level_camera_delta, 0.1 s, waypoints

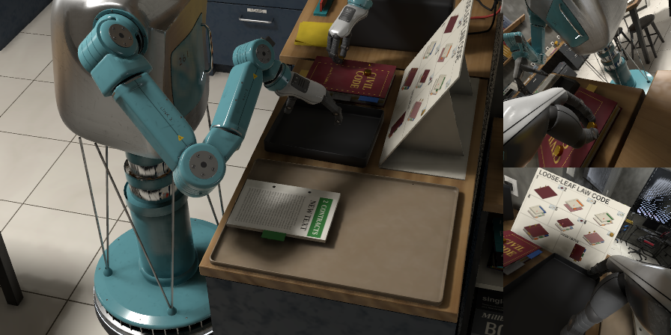R 82 1039 1469, 11 94 31, 94 0 -33, 96, tips 15 -12 123, 21 106 124, 4 106 125. L 176 1096 1807, 0 100 1, 63 -1 77, 10, tips 16 -35 124, 24 -59 125, 7 -61 125. Base. Camera 1143, -3 63 78, 100 5 0

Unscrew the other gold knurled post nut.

R500500500500500500500 L500500500499467500490t501488496i499504499m499505498 B501500500
